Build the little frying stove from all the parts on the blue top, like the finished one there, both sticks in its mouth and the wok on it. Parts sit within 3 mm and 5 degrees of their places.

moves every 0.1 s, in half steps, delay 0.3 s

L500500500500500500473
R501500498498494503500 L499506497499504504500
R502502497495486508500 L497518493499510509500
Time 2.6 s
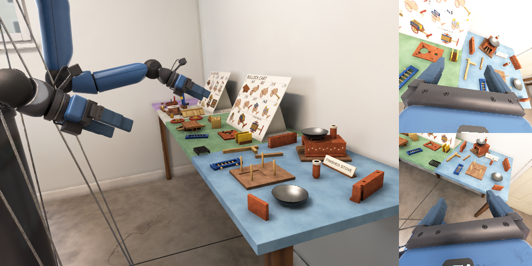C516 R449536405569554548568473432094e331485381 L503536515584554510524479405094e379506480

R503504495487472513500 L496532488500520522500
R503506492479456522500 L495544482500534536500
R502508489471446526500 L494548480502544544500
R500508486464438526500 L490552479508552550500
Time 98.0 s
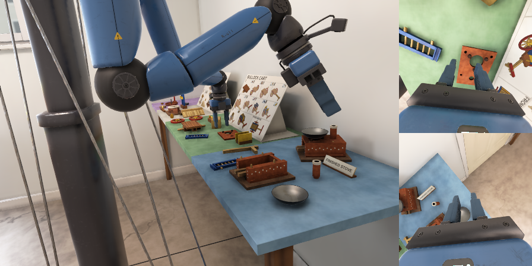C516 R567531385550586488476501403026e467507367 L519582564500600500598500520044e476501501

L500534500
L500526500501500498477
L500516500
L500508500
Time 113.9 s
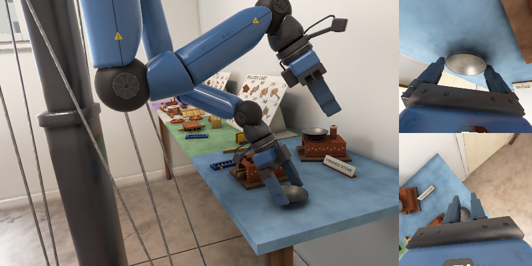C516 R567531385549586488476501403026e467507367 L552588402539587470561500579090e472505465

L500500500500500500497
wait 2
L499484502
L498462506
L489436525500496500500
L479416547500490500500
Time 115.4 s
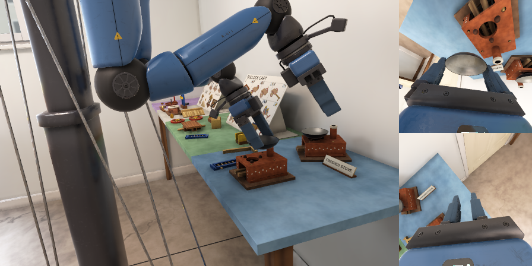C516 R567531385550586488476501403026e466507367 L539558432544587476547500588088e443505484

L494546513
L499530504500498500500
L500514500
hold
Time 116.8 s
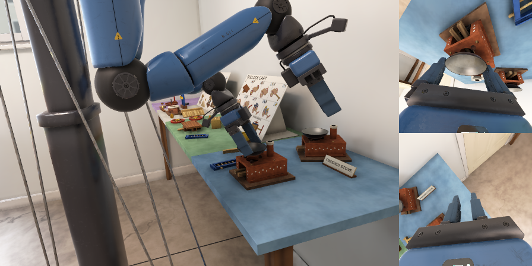C516 R567531385549586488476501403026e467507367 L535569440544587478543501590088e437504485

L500508500
L500504500500500500506
hold
hold
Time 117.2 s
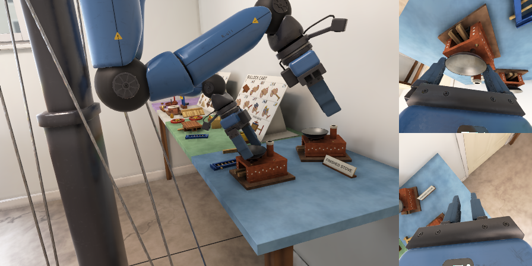C516 R567531385550586488476501403026e467507367 L535572440545587479543500590088e438504485

hold
hold
hold
hold
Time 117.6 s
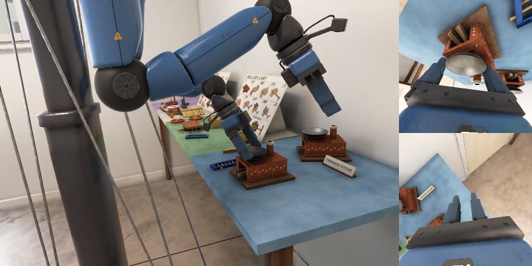C516 R567531385550586488476501403026e467507367 L535572440545587479543500590094e438504485

hold
L495486503
L486472507
L469456515
L451442521
L433438530
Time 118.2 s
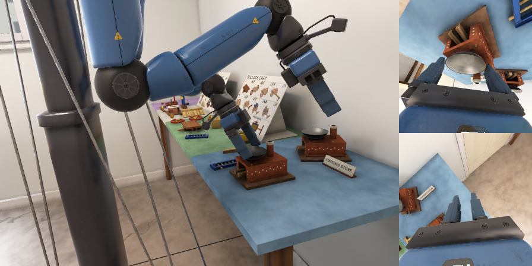C516 R567531385549586488476501403026e467507367 L534569441545587479543500590094e436503486

L421442535
L425450534
L440460528
L462474518
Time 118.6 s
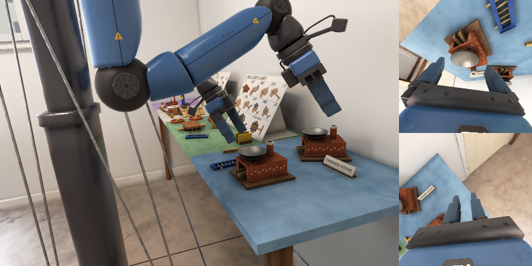C516 R567531385549586488476501403026e467507367 L520556447545587479543500590094e421497492

L478484510
hold
hold
L500500500
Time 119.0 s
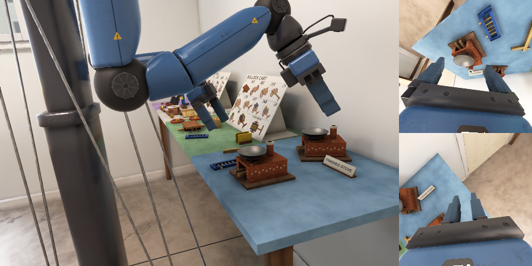C516 R567531385550586488476501403026e466507367 L510550451545587479543500590094e412490496

hold
hold
hold
hold
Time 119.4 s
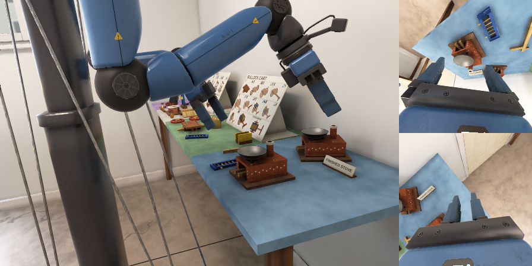C516 R567531385549586488476501403026e467507367 L510549451545587479543500590094e411490496

hold
hold
hold
hold
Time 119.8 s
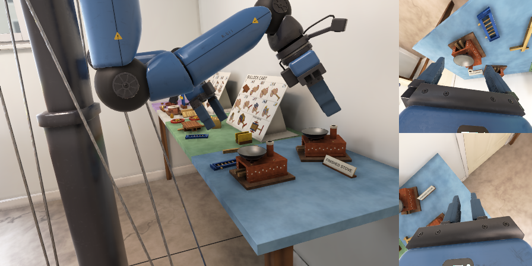C516 R567531385550586488476501403026e467507367 L510549451545587479543500590094e411490496

hold
hold
hold
hold
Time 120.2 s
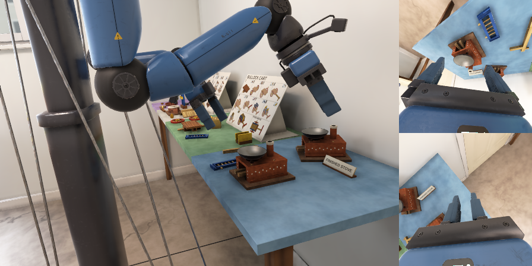C516 R567531385549586488476501403026e467507367 L510549451545587479543500590094e411490496

done
